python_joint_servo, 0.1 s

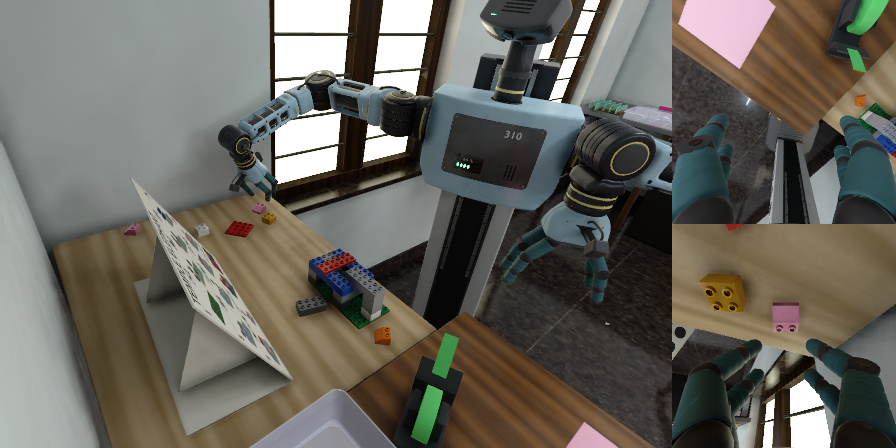R joints 85 113 -105 95 -97 98 -106, 147 -612 65, -48 3 -88, -4 -100 -1, 45, tips 19 -30 131, 19 31 131, -19 30 131, -19 -31 131. L joints 100 45 -82 108 -78 102 -14, 431 149 252, -1 0 -100, 19 -98 0, 112, tips 19 66 131, 19 -66 131, -19 -66 131, -19 66 131. Torso joints 615. Base. Camera 1022 13 624, -78 -33 -53, -43 90 8
right.servo_j([1.476, 1.967, -1.829, 1.651, -1.688, 1.708, -1.842])
right.gripper.move(0.045)
right.move_thumb(0.019, -0.030, 0.131)
right.move_index(0.019, 0.031, 0.131)
right.move_middle(-0.019, 0.030, 0.131)
right.move_ring(-0.019, -0.031, 0.131)
left.servo_j([1.747, 0.777, -1.433, 1.884, -1.363, 1.780, -0.241])
left.gripper.move(0.112)
left.move_thumb(0.019, 0.066, 0.131)
left.move_index(0.019, -0.066, 0.131)
left.move_middle(-0.019, -0.066, 0.131)
left.move_ring(-0.019, 0.066, 0.131)
torso.move(0.615)
base.move(0.000, 0.000, 0.000)

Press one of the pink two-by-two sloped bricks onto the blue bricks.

right.servo_j([1.468, 1.958, -1.847, 1.641, -1.691, 1.684, -1.837])
right.move_thumb(0.019, -0.031, 0.131)
right.move_index(0.019, 0.030, 0.131)
right.move_middle(-0.019, 0.031, 0.131)
